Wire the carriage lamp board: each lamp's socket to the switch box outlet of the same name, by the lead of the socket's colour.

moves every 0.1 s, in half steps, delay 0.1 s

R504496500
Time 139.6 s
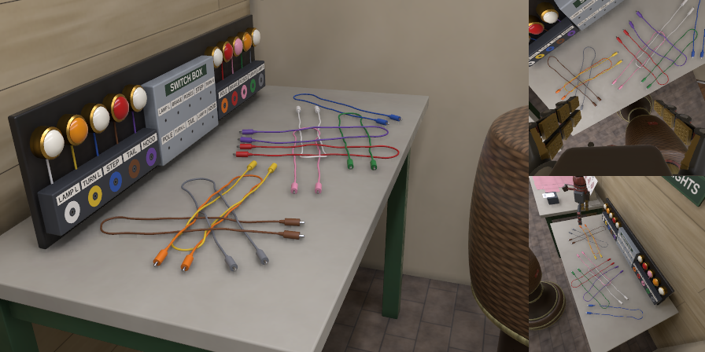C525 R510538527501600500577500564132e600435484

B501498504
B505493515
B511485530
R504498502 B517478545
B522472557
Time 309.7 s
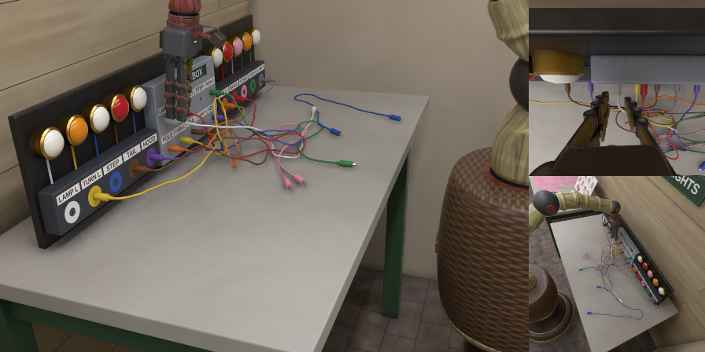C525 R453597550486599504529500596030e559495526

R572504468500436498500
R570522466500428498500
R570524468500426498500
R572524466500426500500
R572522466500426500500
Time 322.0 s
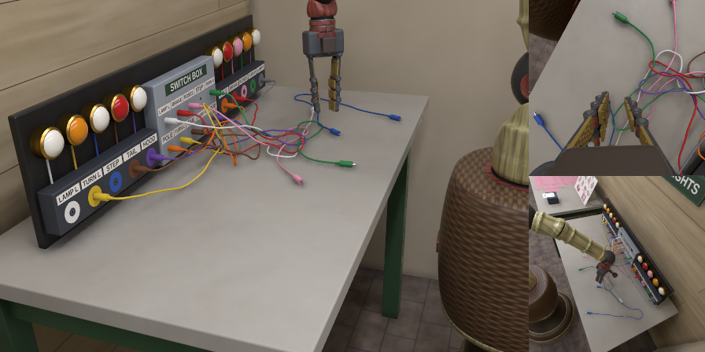C525 R536613597503599486404499472030e595484546

R526504503502478498500
R510500501500492498500
R502498500500498500500
R500496500
hold
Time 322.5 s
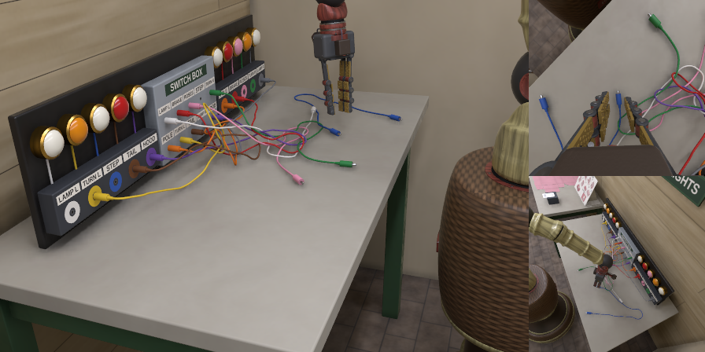C525 R542615599506599487411500454030e596484546

hold
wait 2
R500498496
hold
R500498496
hold
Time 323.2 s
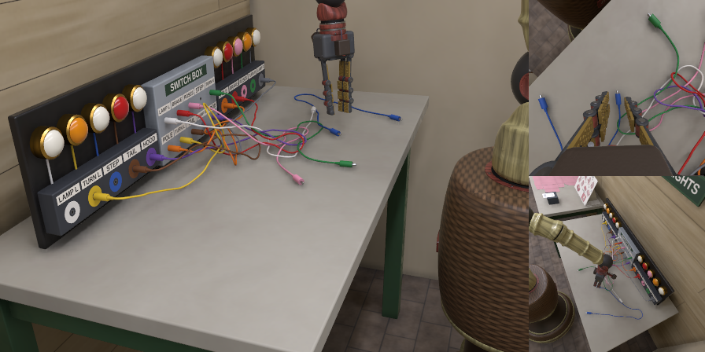C525 R542615598506599488411500454030e596484546

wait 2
R496512504500496500500
R491528510500492500500
R487550515500492500500
R487558515500492500500
R494552508
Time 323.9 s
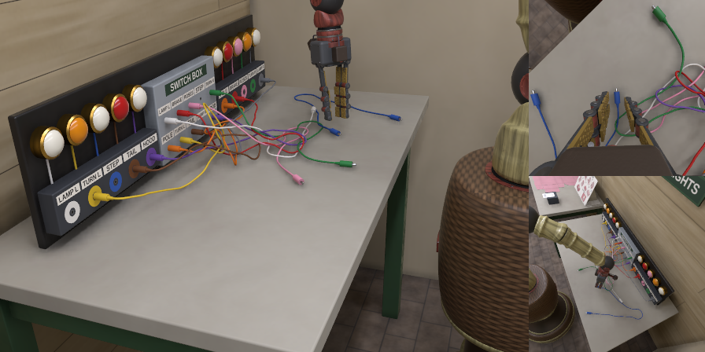C525 R540621600507599488413500451030e593487550

R498536502
R502518498
R502504498
hold
R502502498500498500477
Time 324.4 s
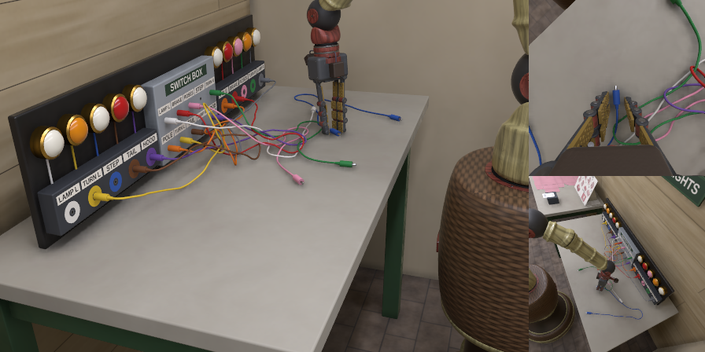C525 R539629602507599488414500449030e589491554

hold
R502502498500500500500
hold
hold
R500500496
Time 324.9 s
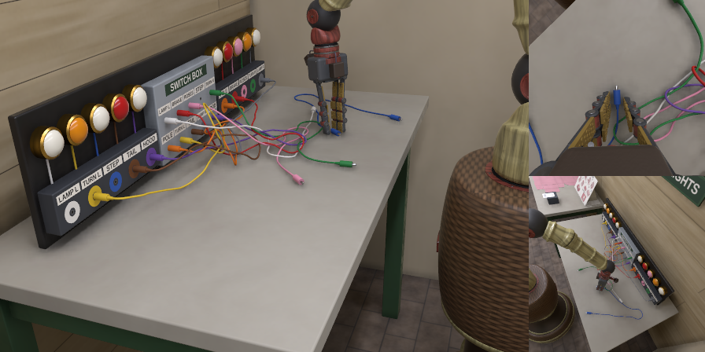C525 R539629602507599489414501449022e589491553

hold
hold
hold
hold
hold
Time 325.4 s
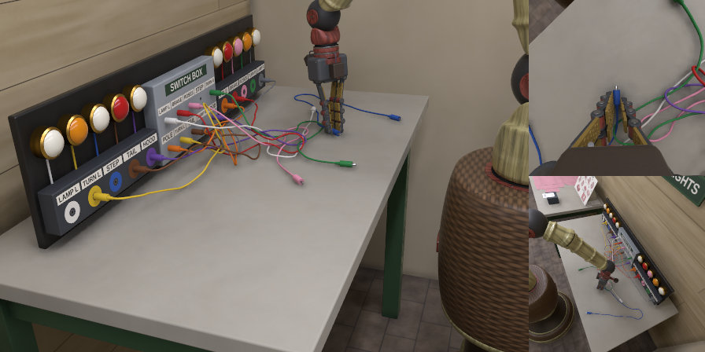C525 R539630602507599489414500448012e589491553

hold
R500482496
R500462496
R496436498500504500500
R490422495500514500500
R468428490500536500500
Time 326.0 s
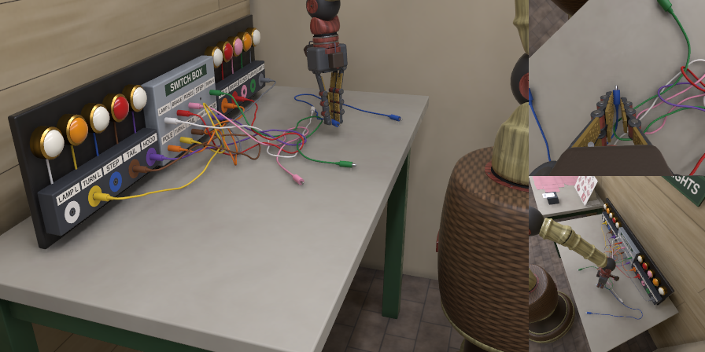C525 R538621602507599488413500450012e591488551

R445442485500558500500
R431460482498572500500
R427466482498576502500
R431470482500578502500
R433470480500578502500
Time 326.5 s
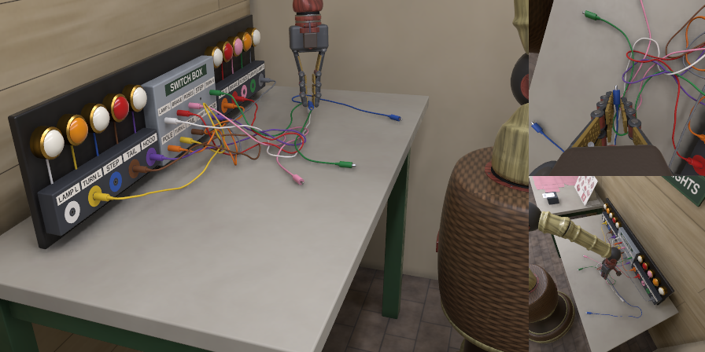C525 R523609598500599486400500503012e590486548

R433472480500578502500
R431474480500578502500
R433476480500578502500
R433474480500578502500
R433472482500576502500
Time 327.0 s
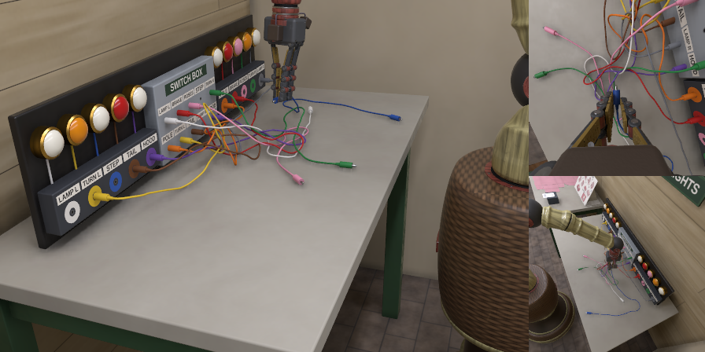C525 R505603594491599490426500567012e586486545

R433474482498576502500
R431478484498578502500
R429478486500578502500
R425478486500578502500
R423480486500576502500
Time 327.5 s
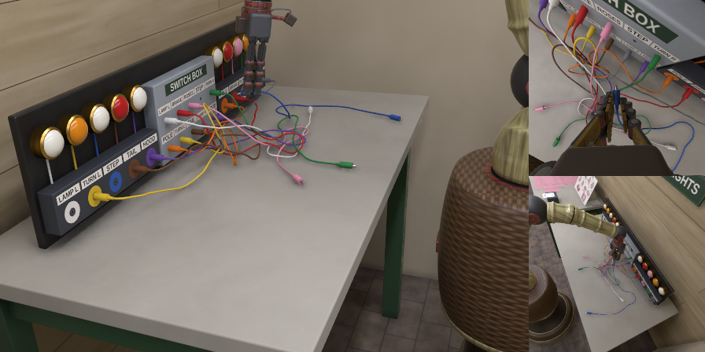C525 R487598590487599498485500599012e580487542

R425494488500572502500
R428504494500564502500
R446522499500542502500
R464530504500520502500
R486522505
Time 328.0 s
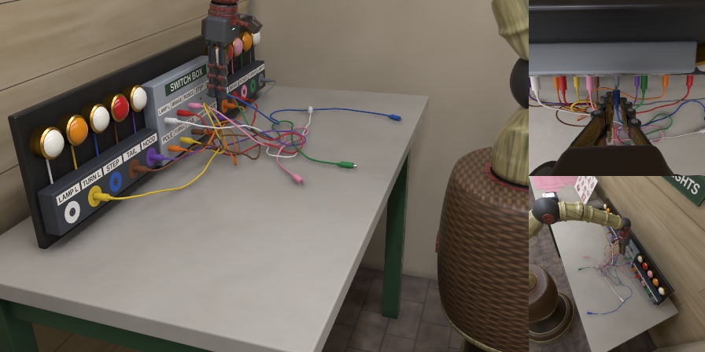C525 R469600589488599505535499594012e568493541

R498506504
hold
R504498500
hold
hold
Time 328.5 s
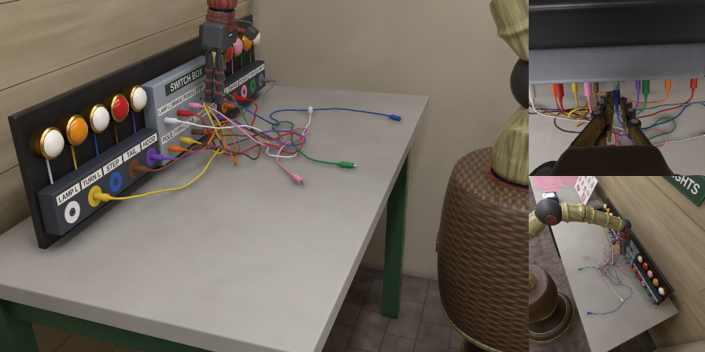C525 R468602589487599505536500593012e565496542

hold
hold
R504496500
R504496502
hold
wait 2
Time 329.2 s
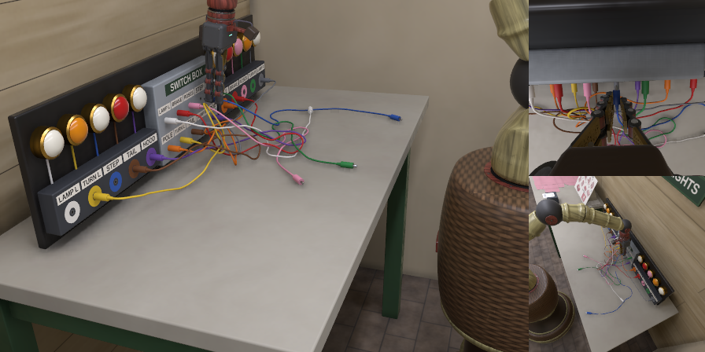C525 R468602590487599505536500593012e565496542

R498496502498500500500
R494496504
R492496504
R492496504
R494496504
R494496504
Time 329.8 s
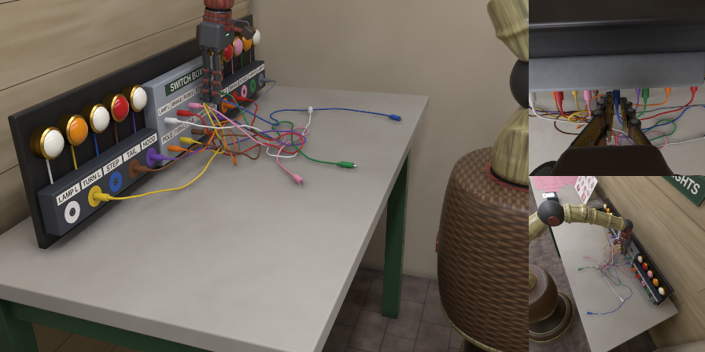C525 R466602590487599504536501593012e564497543

R494496504
R492494504
R492492504
R490492505502500504500
R488490505
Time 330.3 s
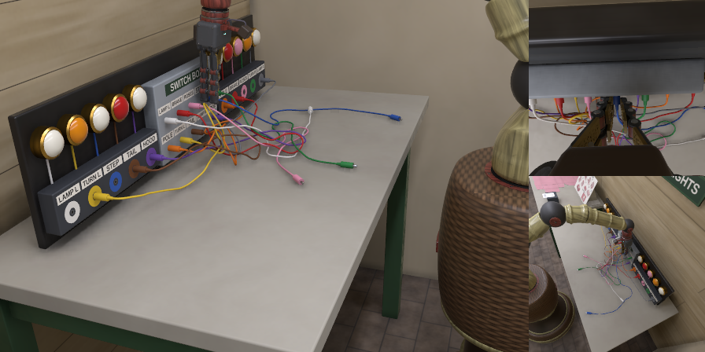C525 R464602591488599504536501593012e562499544

R488488505
R486488507502502506500
R486486507
R486484507504500508500
R484484507
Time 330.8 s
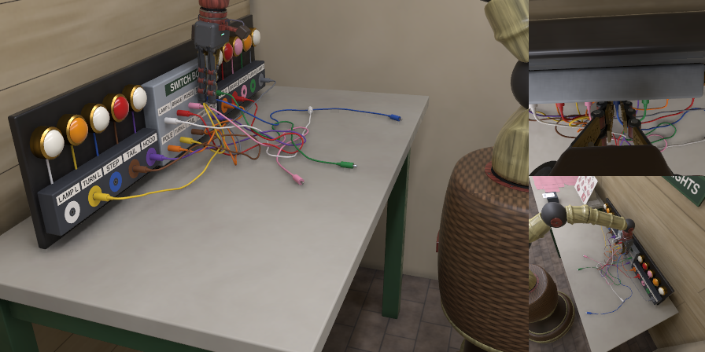C525 R463602591488599504537501593012e561499545

hold
R484486507
R486488507502500506500
R490490505
R494492504502502504500
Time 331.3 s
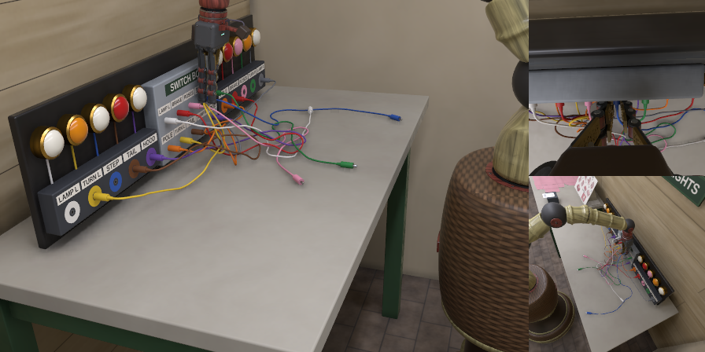C525 R463602591488599504536501593012e561500545

R498494502502502502500
R502496500
R506498498
hold
R506498498500500500500
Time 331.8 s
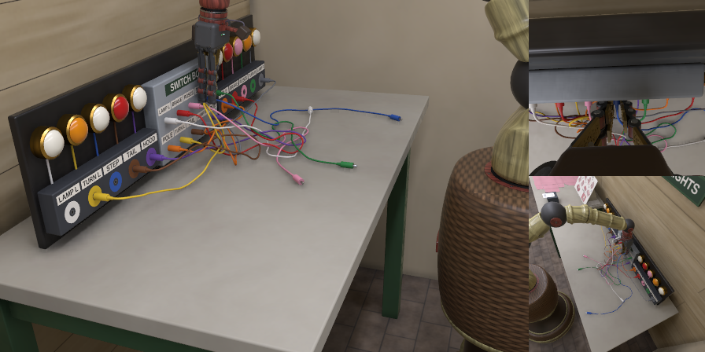C525 R463602591487599505537500593012e562499544

hold
hold
R504498500500500498517
hold
hold
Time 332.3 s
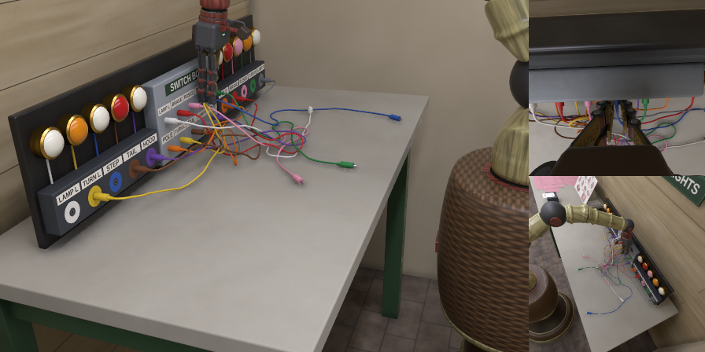C525 R463602591487599505537500593012e562498544

R504498500
hold
hold
hold
hold
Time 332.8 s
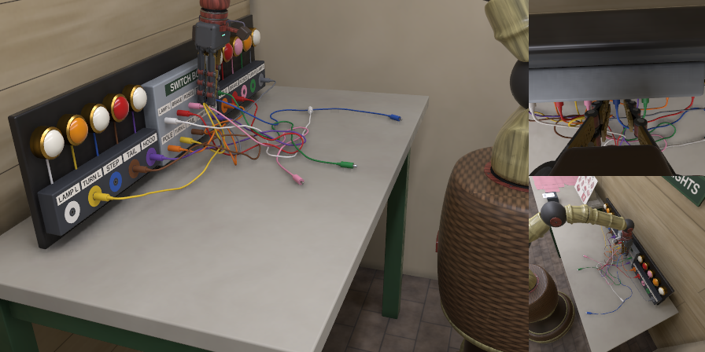C525 R464603591487599505537500593030e562499544

hold
R510480497
R522464491500496500500
R545450480500480502500
R564456469500460500500
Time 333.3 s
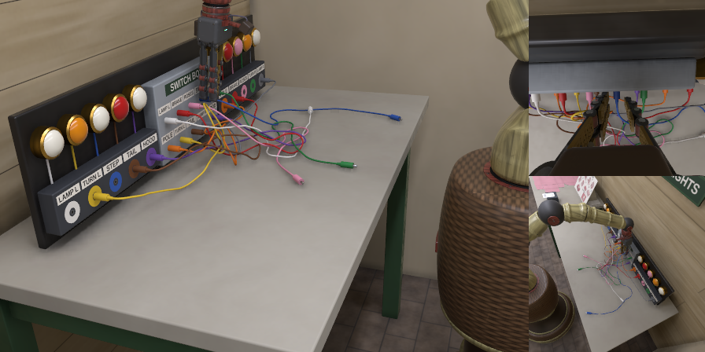C525 R466598590487599505535500594029e564496543

R576480460500440500500
R576506456500426498500
R576520456500420498500
R574520458500418498500
R576520458500418498500
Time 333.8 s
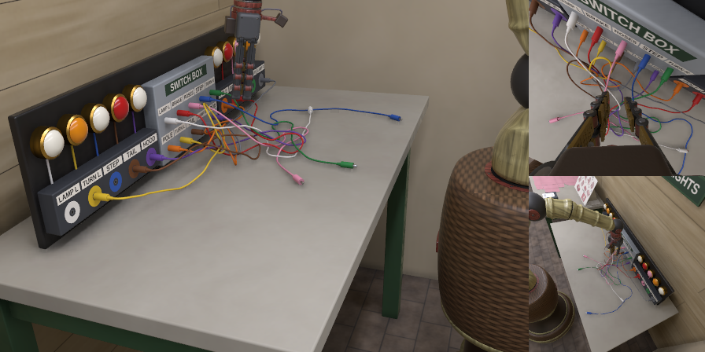C525 R485597580486599497477500597030e578486537

R576518458500418498500
R576518458500420498500
R574518458500420500500
R572520458498418498500
R572520458500418498500
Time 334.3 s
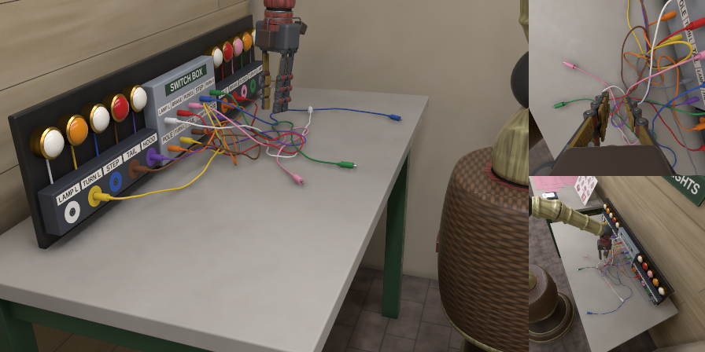C525 R504603568491599489418499558030e589481533

R572520460500418498500
R574518458500418500500
R574518458500418498500
R576520458500420498500
R576520460500420498500
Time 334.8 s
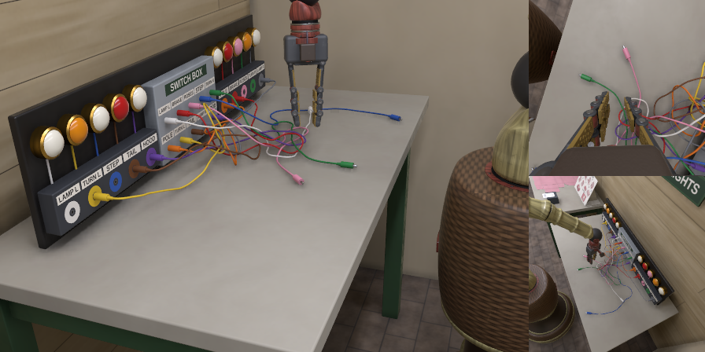C525 R522609557501599487401500488030e597479528

R574518460500420498500
R570518460500424498500
R564516465498430500500
R554514473498444500500
R539508480500458500500
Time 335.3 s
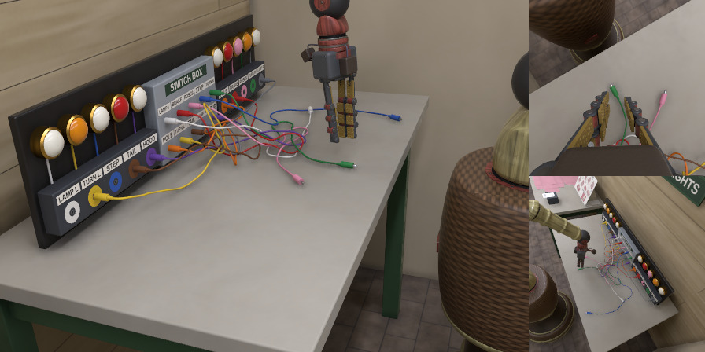C525 R540614547509599490429500429030e605477522

R525504487500476498500
hold
Re490492503
R502496502500500500500
hold
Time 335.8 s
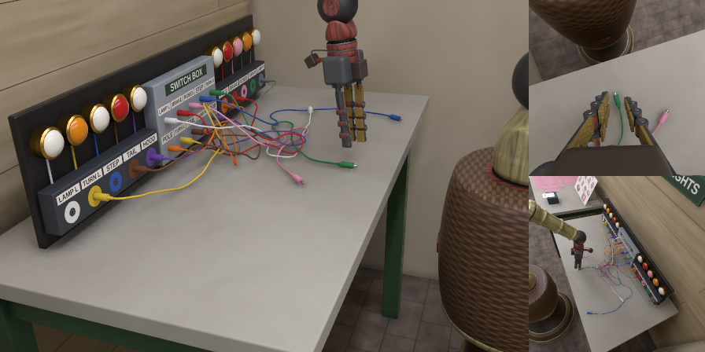C525 R544615545511599492440500420030e607476520

hold
R496514506
R487530511
R481550515
R481556515
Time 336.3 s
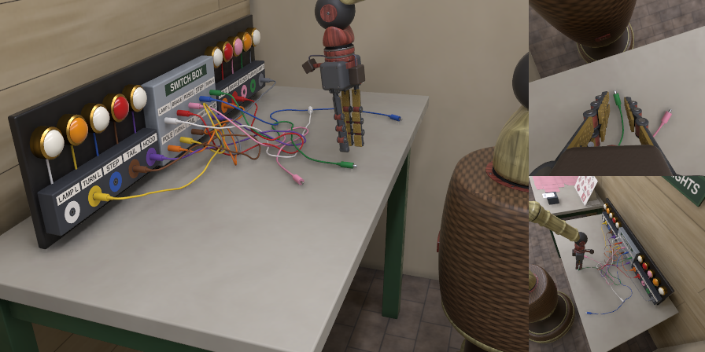C525 R542619547511599492441500420030e604477522

R489554509500498502500
R498538504500498502500
R502518500
hold
hold
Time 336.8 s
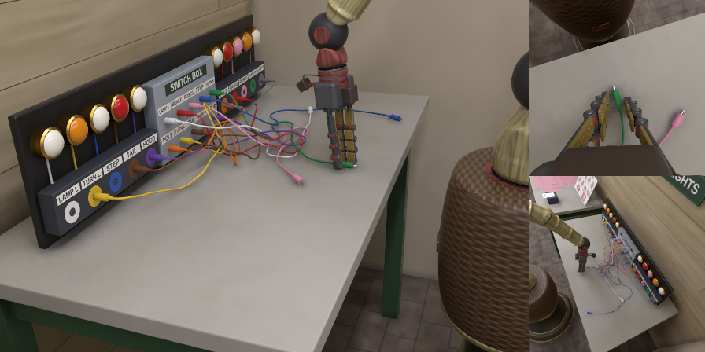C525 R539629548511599492441500419030e595481526

R502502500500500500477
hold
hold
hold
hold
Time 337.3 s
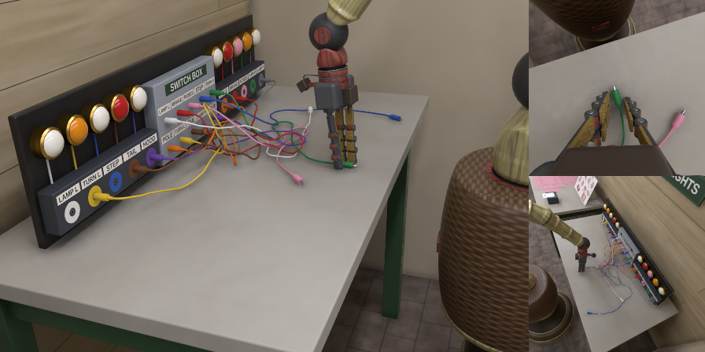C525 R539629548511599493441501419024e595482526

hold
hold
R504500498
hold
hold
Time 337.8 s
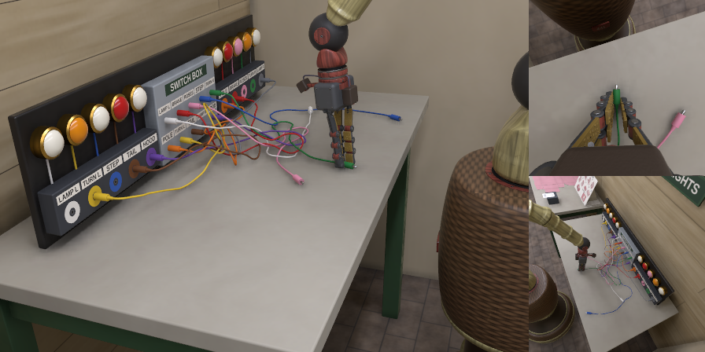C525 R539630548511599493441500419013e595482526

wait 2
R502482500498502500500
R502462504498504500500
R495438524500516500500
R489426548500534500500
R478428577498554500500
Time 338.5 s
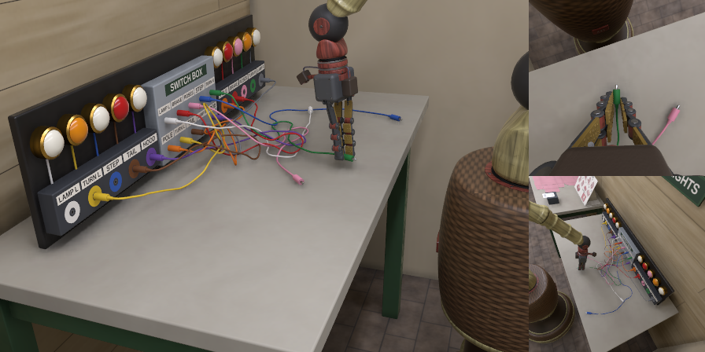C525 R539623550511599492438500422012e598479525

R469442598498568500500
R466460608498576498500
R468472608500578498500
R472482607500578500500
R472490607502578500500
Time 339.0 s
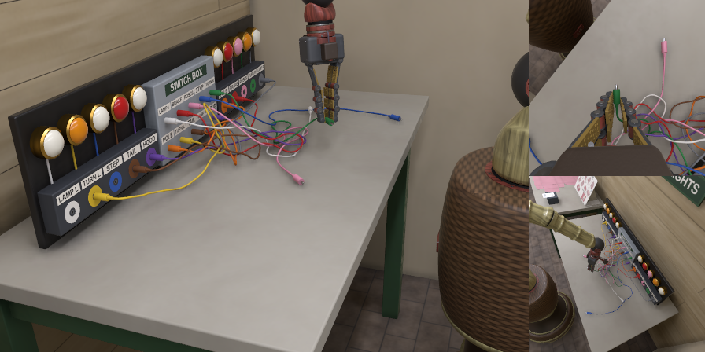C525 R531610573505599485405500470012e597480534

R472496605500578500500
R472498605500578500500
R472498605502578502500
R472496605502578502500
R472496605502578502500
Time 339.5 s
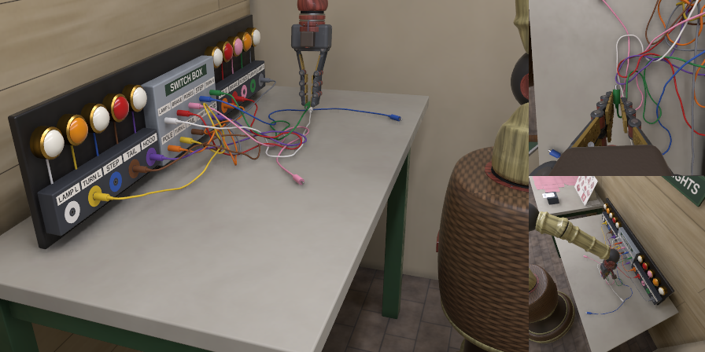C525 R524610601494599484408501538012e591485549

R470496605502578502500
R470498605502578502500
R470496605502578502500
R468496606500578502500
R462496608502578502500
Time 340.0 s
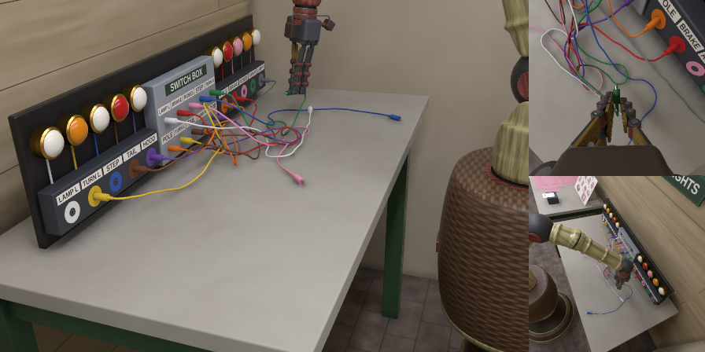C525 R517610629485599492454501589012e587493562

R456498610502578502500
R450500610502576502500
R447508601502568502500
R447520585504556502500
R455530556504536502500
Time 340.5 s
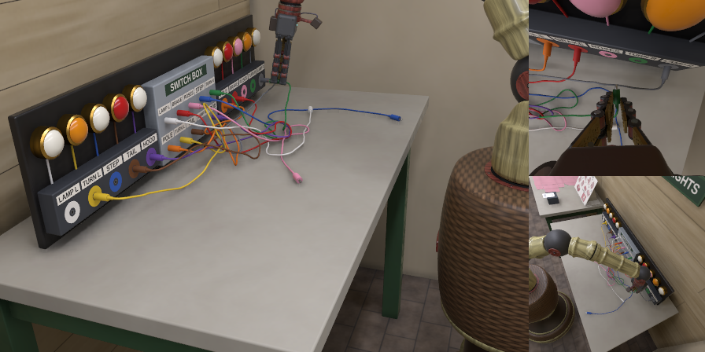C525 R506611657483599502519502598012e578507577

R467532526504516500500
R484520505502504500500
R494506498
hold
hold
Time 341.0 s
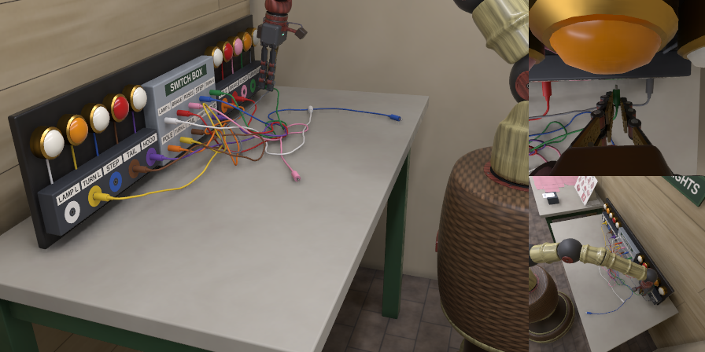C525 R498617666483598506536500593013e573517583

R500498498
hold
hold
hold
R500496496
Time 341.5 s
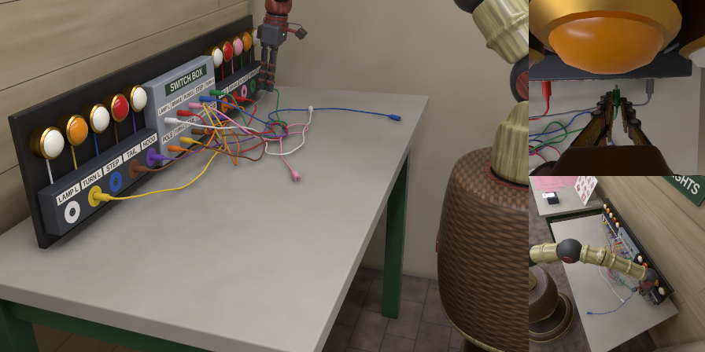C525 R498618666483598506535500594013e573517583

R500496494
hold
hold
hold
R496496500500502502500
R490494503
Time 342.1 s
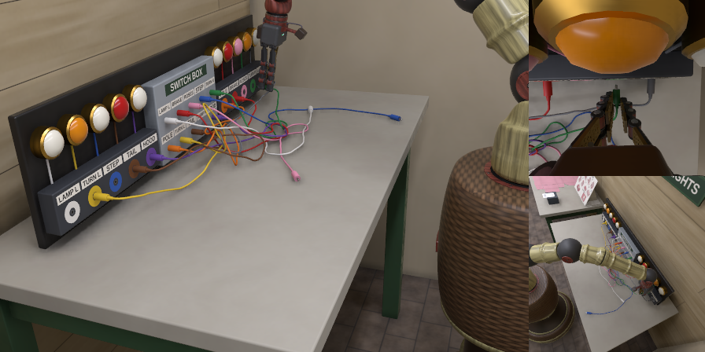C525 R498618665483598506535500594013e573517583

R490494503
R490494501
R492496502502500500500
R492496502
R492492502502500504500
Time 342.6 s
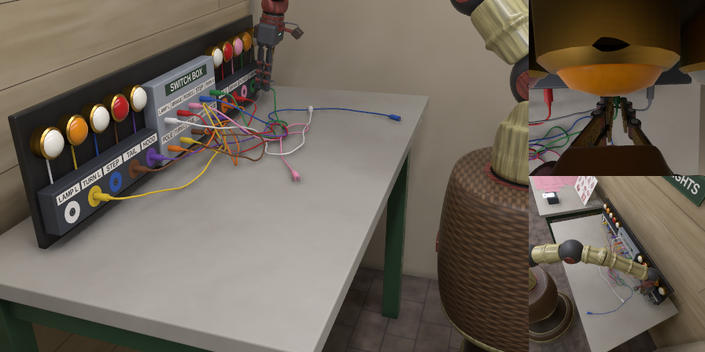C525 R495617667483598506536500593012e571519583

R490490501504500506500
R490488503505500510500
R488486503505500510500
R486484503503500510500
R482482505504500508500
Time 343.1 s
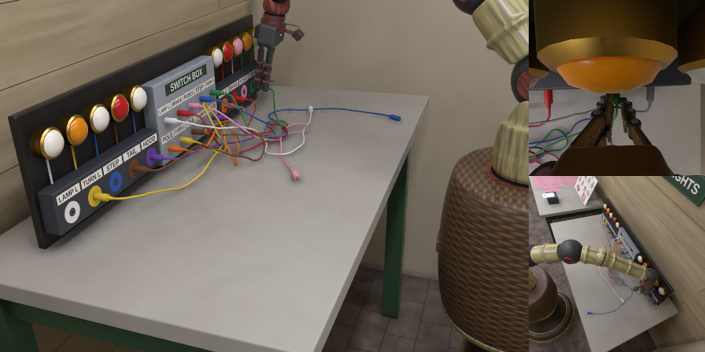C525 R495618667480598507536501593013e572519583

R480480507506500508500
R478480507
R478480507506500508500
R480482507
R480484507
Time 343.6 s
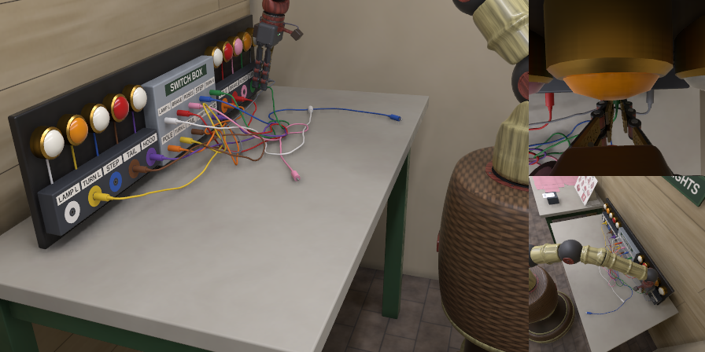C525 R494617667479597507536501593013e571519583

R480486507
R482488505
R486490503504502506500
R492492502
R496494500502500502500
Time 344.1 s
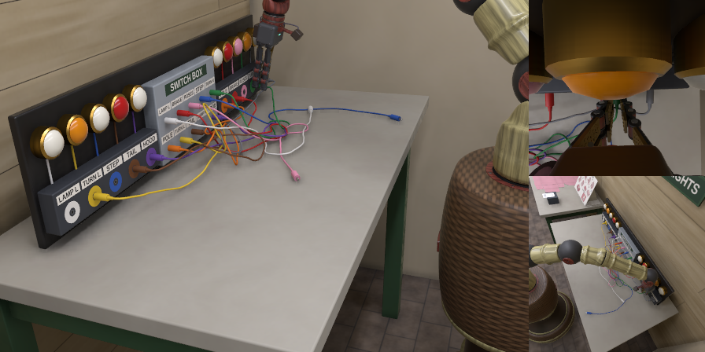C525 R494617667479597508536501593013e571519584

R500496498
R504498496
hold
hold
R502498496500500500517
